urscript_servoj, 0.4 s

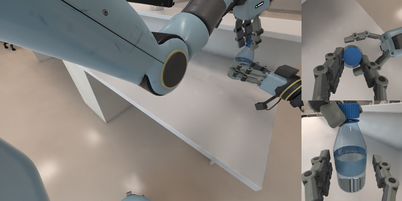R joints 40 -11 42 87 -58 -101, 659 79 130, 42 91 -1, 91 -42 0, 70. L joints 46 -10 81 11 -100 -33, 651 86 203, 38 -35 -86, -68 -73 0, 29. Torso joints 447. Camera 135 55 343, 54 48 -69, 66 -75 0
servoj([0.6922, -0.1884, 0.7368, 1.5164, -1.0078, -1.7705]) # right
rq_move(83) # right
servoj([0.8075, -0.1757, 1.4091, 0.1981, -1.7408, -0.5727]) # left
rq_move(185) # left
set_torso([0.447])

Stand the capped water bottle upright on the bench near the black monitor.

servoj([0.5455, -0.0982, 1.0040, 1.5035, -1.0890, -1.6344]) # right
rq_move(1) # right
servoj([0.7393, -0.0441, 1.5363, 0.2544, -1.7622, -0.4550]) # left
rq_move(218) # left
